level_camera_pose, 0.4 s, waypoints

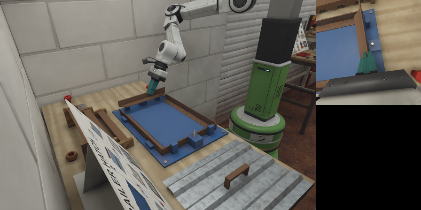R -54 417 914, -41 87 -27, -55 0 83, 3. Base. Camera 493, -2 48 88, 100 4 0
R486604479459587473445500583003 B500500500

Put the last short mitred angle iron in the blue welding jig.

R487605479459587472445500583000
